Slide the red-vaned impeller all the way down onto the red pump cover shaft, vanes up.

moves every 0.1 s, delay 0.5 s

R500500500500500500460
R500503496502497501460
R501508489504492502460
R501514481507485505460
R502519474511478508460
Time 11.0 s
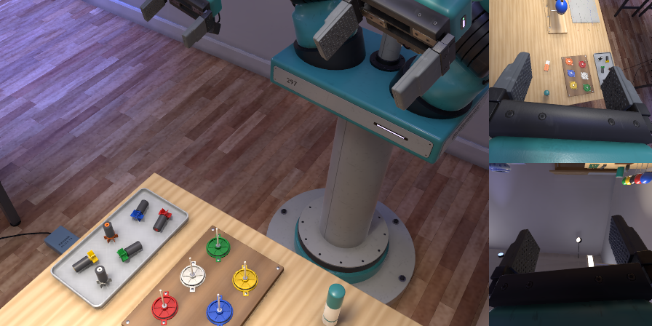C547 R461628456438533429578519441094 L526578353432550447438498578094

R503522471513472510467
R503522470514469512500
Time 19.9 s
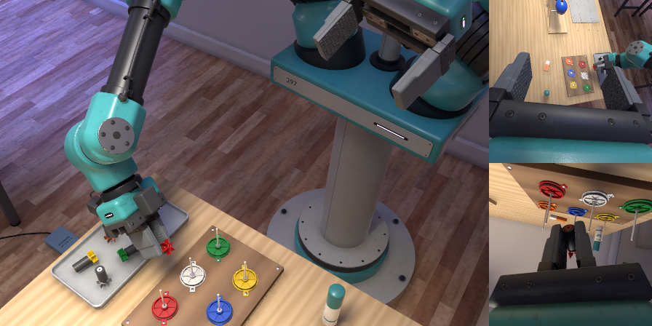C547 R464675363546576454537531588015 L526578353432550447438498578094

R496506517500469518500
R496506518500469519500
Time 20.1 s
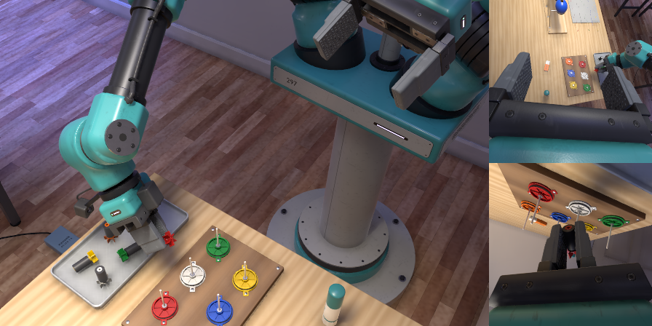C547 R463676367545582465510535593015 L526578353432550447438498578094

R496505519500469519500
R496505518500469518500
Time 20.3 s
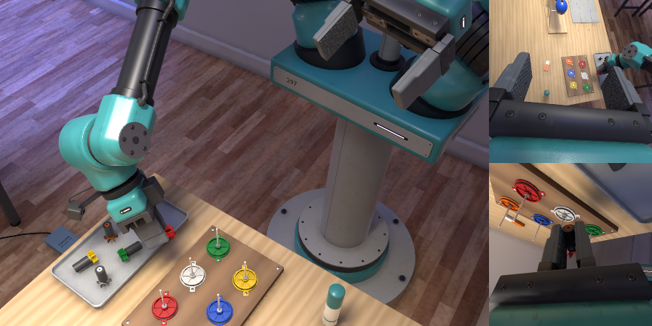C547 R462677371540588475483534593015 L526578353432550447438498578094

R495505518501472516500
R496505517501476514500
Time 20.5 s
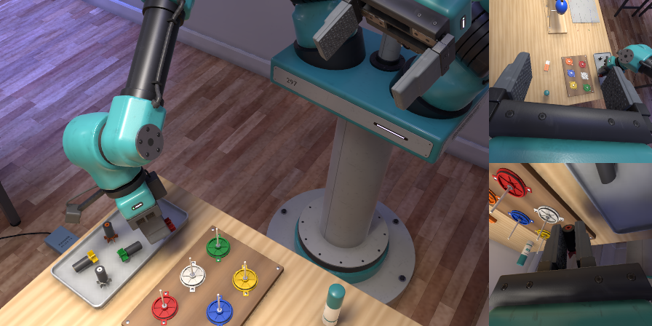C547 R461678375533593484457530585015 L526578353432550447438498578094

R497504515500483510500
R498504512499490506500
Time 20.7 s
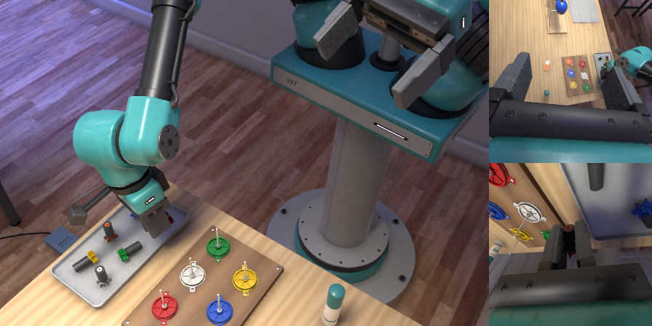C547 R461680378526596489439525576015 L526578353432550447438498578094

R499511507
R499517502500499501500
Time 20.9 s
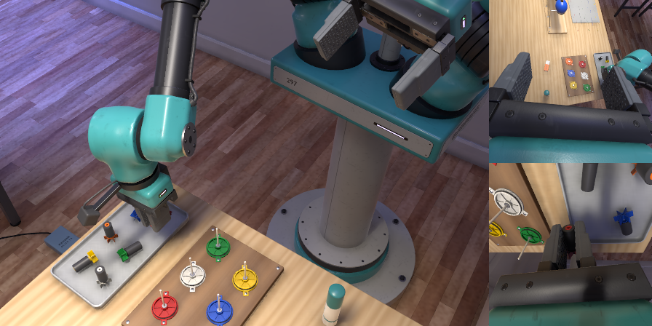C547 R459681383512599495417512554015 L526578353432550447438498578094

R500519500
R500517500
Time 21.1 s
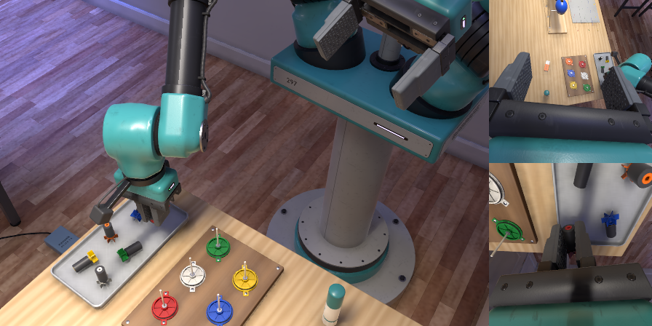C547 R458682387503600497408504539015 L526578353432550447438498578094

R500514500
R500508500500500500515
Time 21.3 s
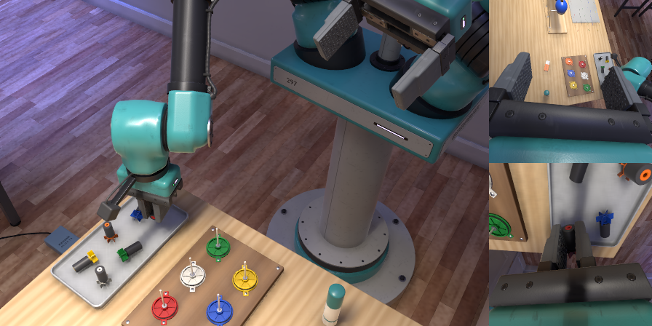C547 R458683389499600496406501534015 L526578353432550447438498578094

R500504500
hold
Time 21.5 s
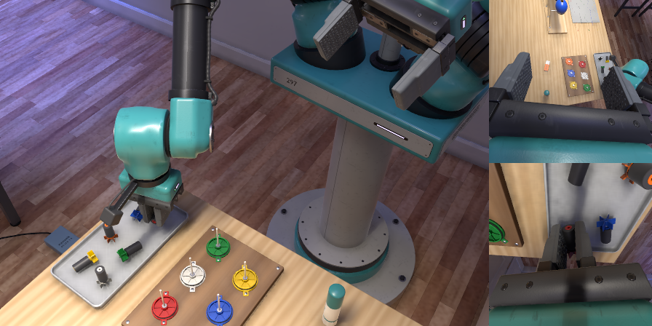C547 R458687390499600496406500533015 L526578353432550447438498578094

hold
hold
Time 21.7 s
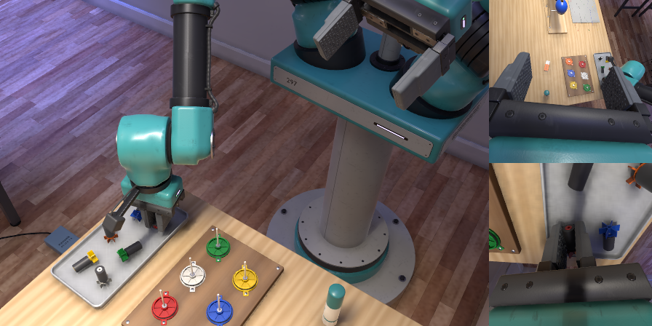C547 R458691390499600496406500534015 L526578353432550447438498578094

hold
R500499500497500501500
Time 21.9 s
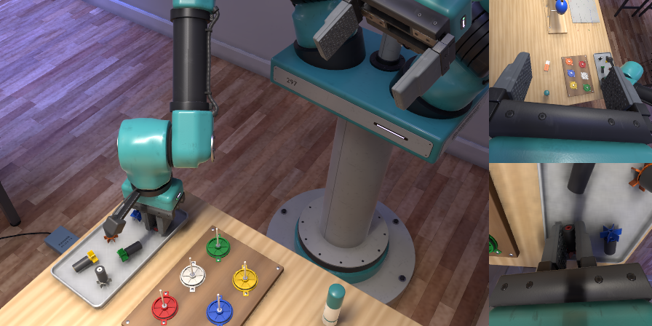C547 R458692389499600496406500534020 L526578353432550447438498578094

R500497499494501502500
R499495499491501504500
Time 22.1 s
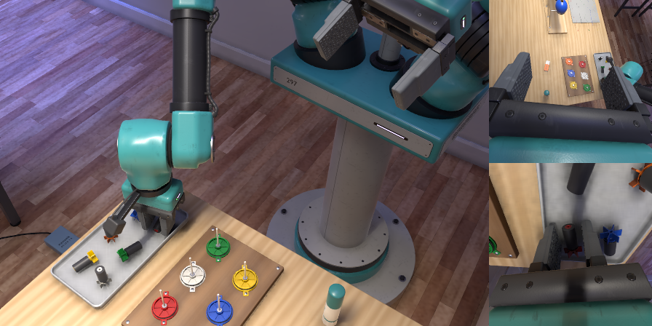C547 R458693390499600496406500534030 L526578353432550447438498578094

R499495499488501505500
R499496500487500505500
R499496499488500504500
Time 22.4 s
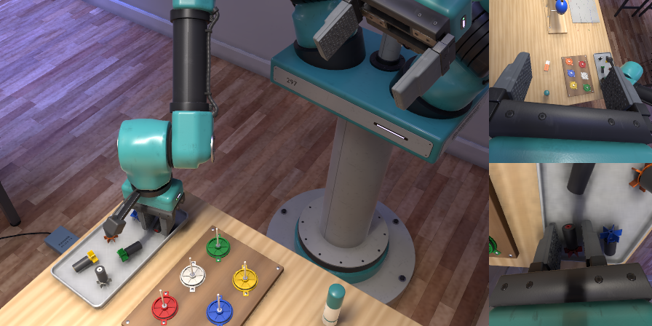C547 R458693389499600496406500534030 L526578353432550447438498578094

R499497499489500504500
R500498500491501503500
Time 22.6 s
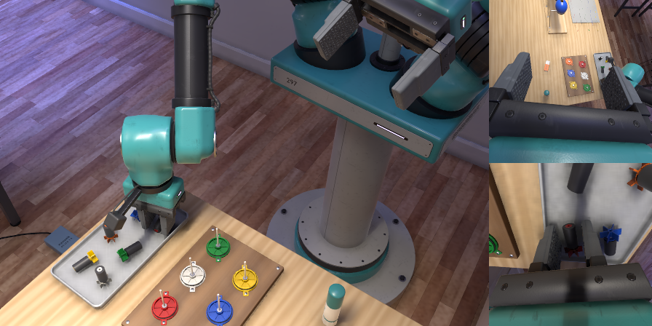C547 R458692389496599490406500534030 L526578353432550447438498578094

R501500500492500502500
R500500499492500502500
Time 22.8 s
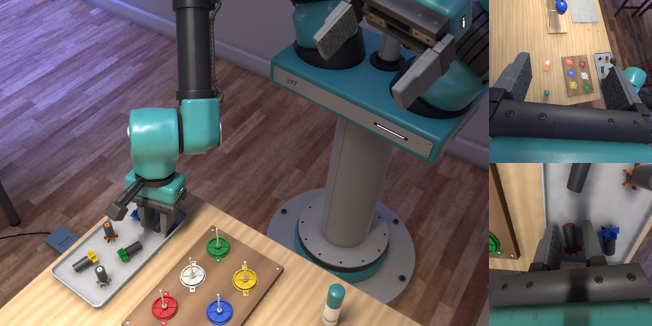C547 R458691389492598481406499535030 L526578353432550447438498578094

R500500500493500502500
R500500500494500502500
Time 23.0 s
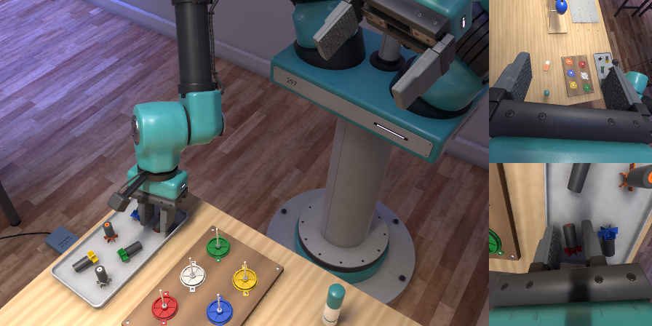C547 R457690389489596473406499535030 L526578353432550447438498578094

R499500500494500502500
R499500501495500501500
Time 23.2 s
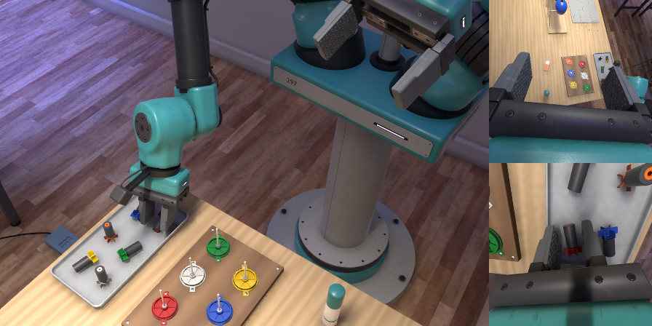C547 R458690389486593467407499535030 L526578353432550447438498578094

R499500500497500501500
hold
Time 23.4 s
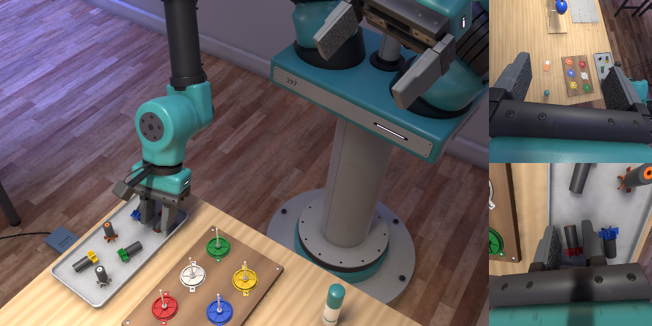C547 R458690389485591462406499535030 L526578353432550447438498578094

hold
R500500500
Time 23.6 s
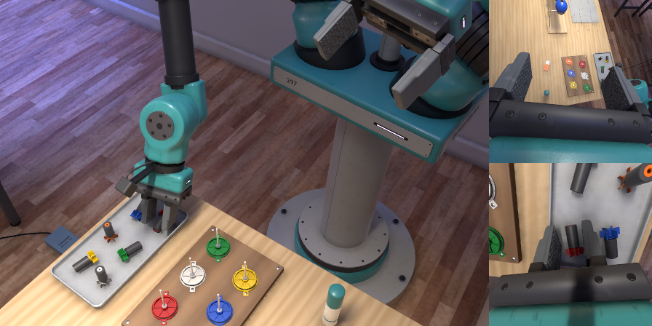C547 R458690389483589458407499536030 L526578353432550447438498578094

hold
R500501500
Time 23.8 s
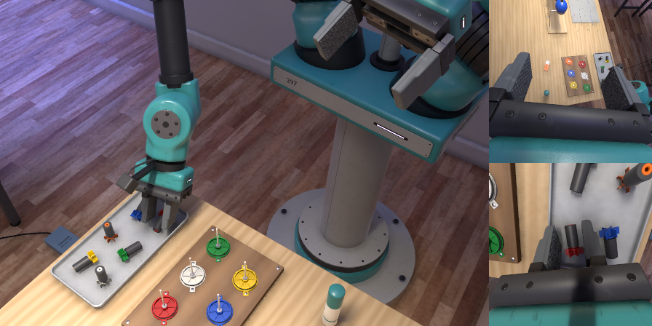C547 R458690389482588455407499536030 L526578353432550447438498578094

R500502500499500500500
R499504500
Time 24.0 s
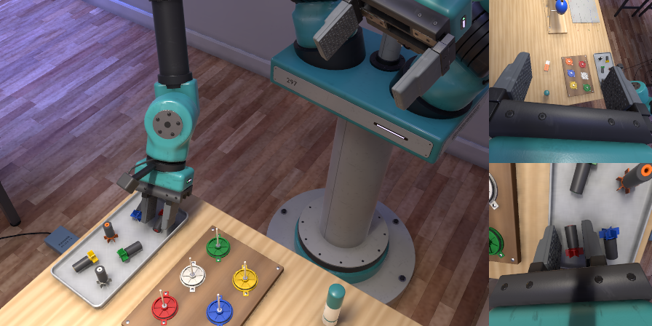C547 R458690389482587455407499536030 L526578353432550447438498578094

R499505499499500500500
R500504499
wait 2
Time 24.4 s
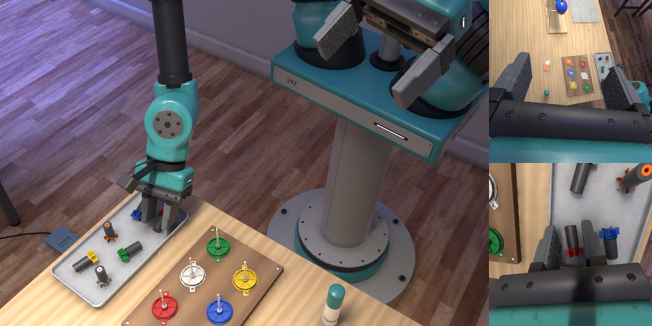C547 R458690389482587455407499536030 L526578353432550447438498578094

R500499500500500499470
hold
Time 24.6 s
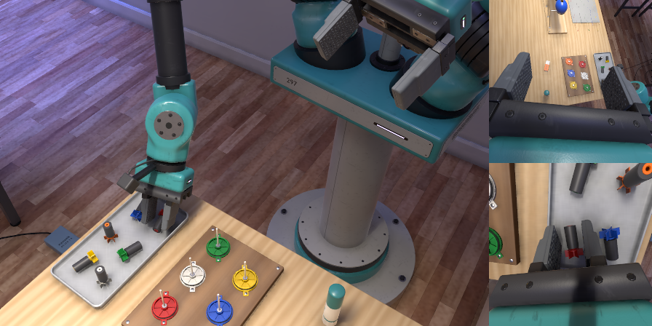C547 R458690389482587454407499536030 L526578353432550447438498578094

hold
hold
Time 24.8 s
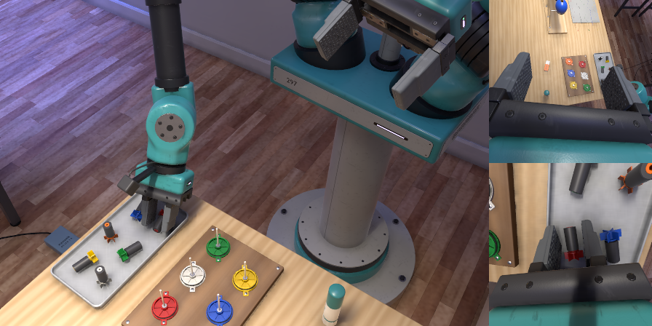C547 R458691389482587453407500536030 L526578353432550447438498578094

hold
hold
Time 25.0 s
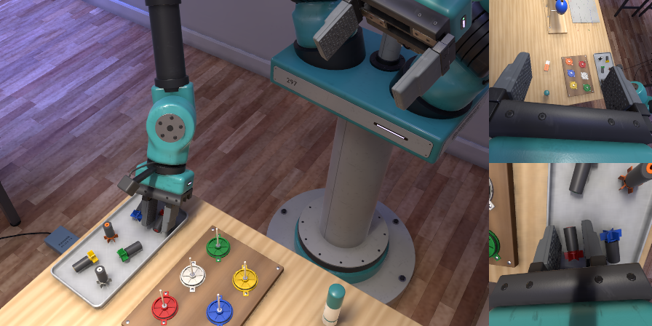C547 R458692389482587453407500536030 L526578353432550447438498578094

R500491499499502500500
R500482498498505499500
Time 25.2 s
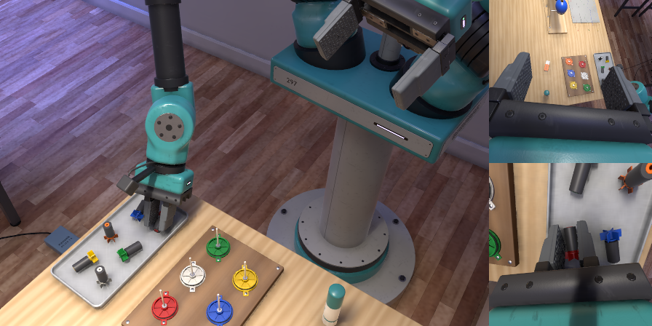C547 R458691389483587453407500536020 L526578353432550447438498578094

R500477497498514495500
R500477494499523490500
R501478491499527487500
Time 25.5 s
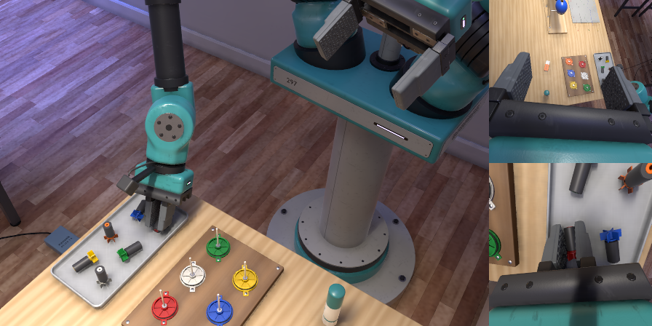C547 R458691389483587453407500536015 L526578353432550447438498578094

R503483489499528486500
R503485486498529485500
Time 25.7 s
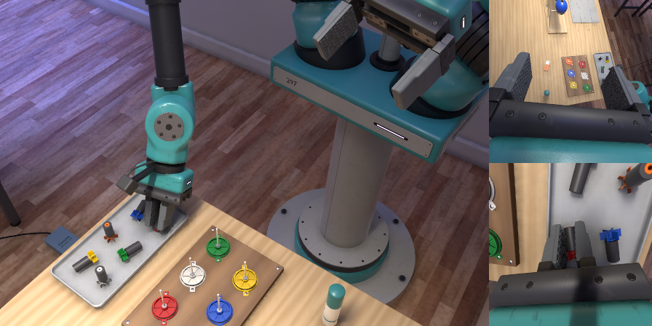C547 R458690388482586453407501537015 L526578353432550447438498578094

R503489484498529484500
R503492483497529483500
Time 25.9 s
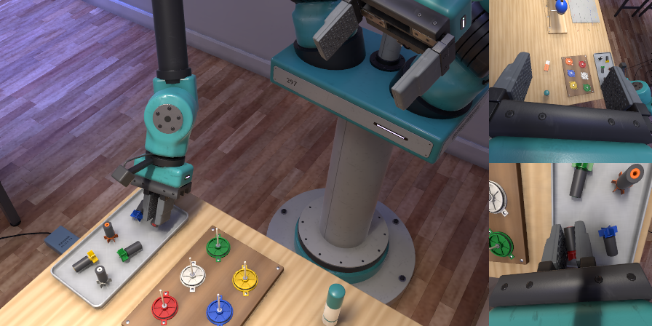C547 R457685388481586453411505545015 L526578353432550447438498578094

R504495483497529482500
R504496483496529480500
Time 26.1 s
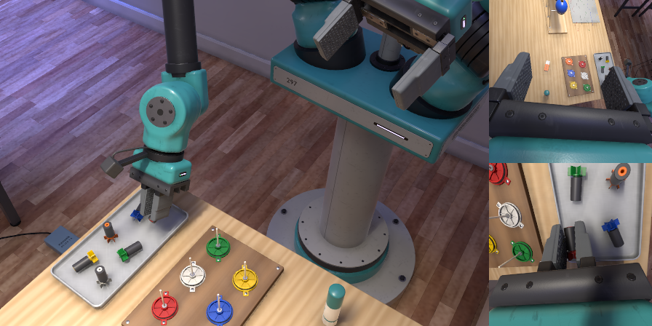C547 R458680386480588456423513562015 L526578353432550447438498578094

R505497483495528479500
R504498483495527478500
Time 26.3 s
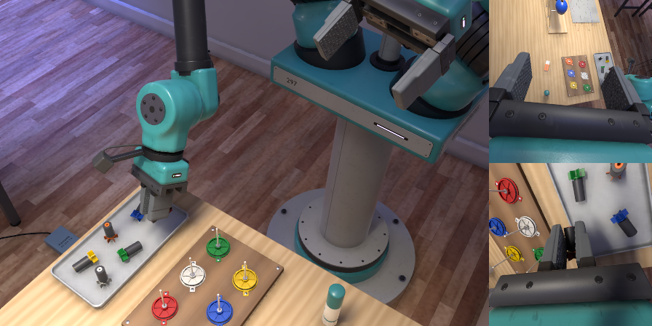C547 R458677383481589459440523577015 L526578353432550447438498578094

R504498482494526476500
R505499482493525475500
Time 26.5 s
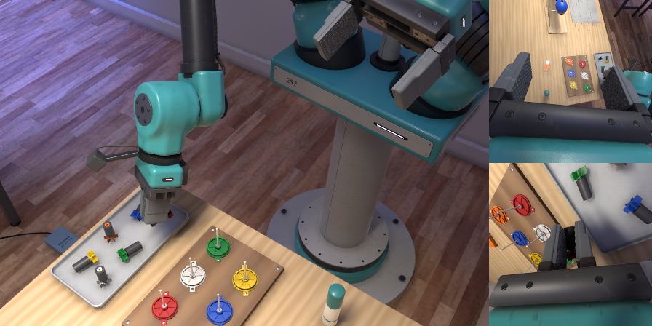C547 R459675379484591461462531587015 L526578353432550447438498578094

R505498482492525474500
R504498481492525472500
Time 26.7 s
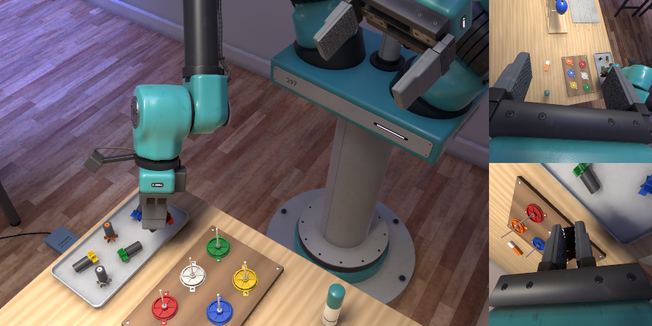C547 R460674375489591461488538592015 L526578353432550447438498578094

R504498480491524471500
R504497478490523470500
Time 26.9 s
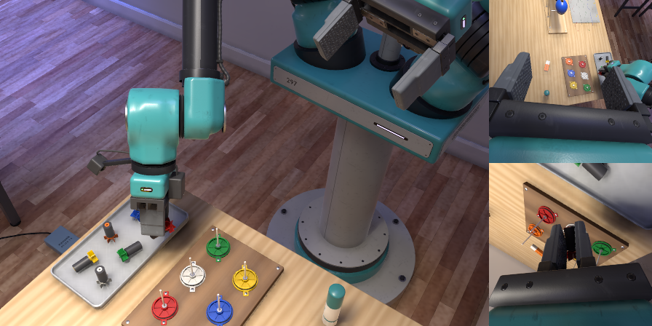C547 R461674372496591459513541590015 L526578353432550447438498578094

R504496477491522471500
R504496478491519473500
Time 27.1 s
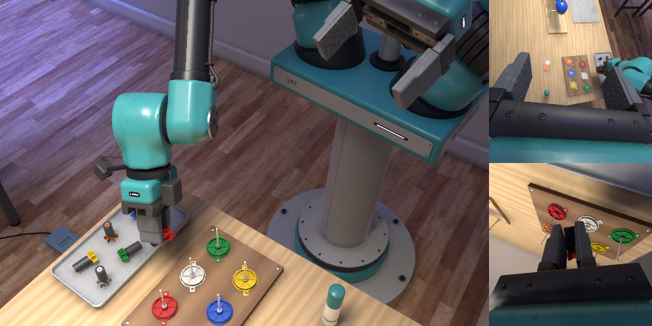C547 R462673368505588454538541583015 L526578353432550447438498578094

R504497480492514479500
R501498484494509487500
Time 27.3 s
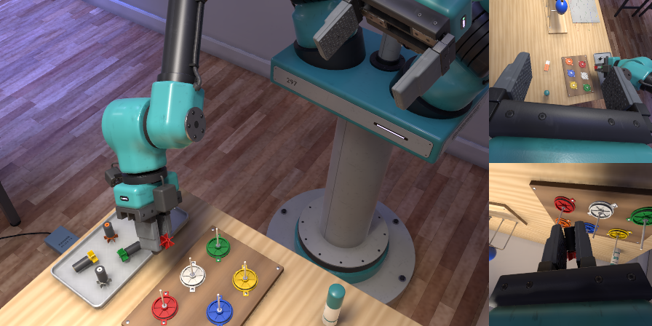C547 R463673363513583446562535570015 L526578353432550447438498578094

R501499490497504493500
hold
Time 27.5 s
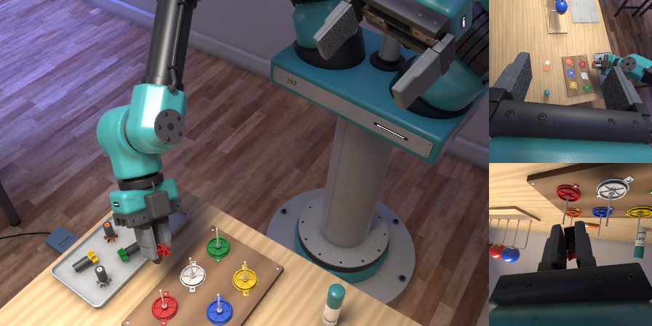C547 R463673360518578440576528559015 L526578353432550447438498578094

hold
R500501500
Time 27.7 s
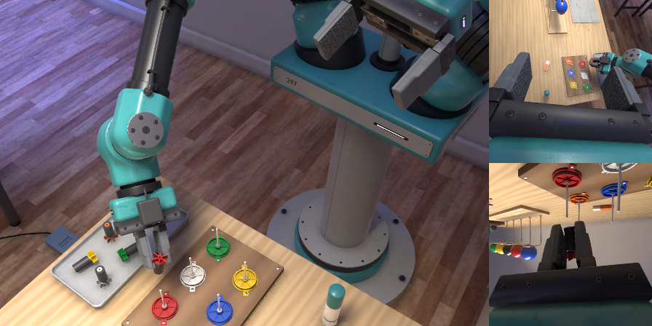C547 R465671353524566429591510541015 L526578353432550447438498578094

R500506499
R499510499500500499500
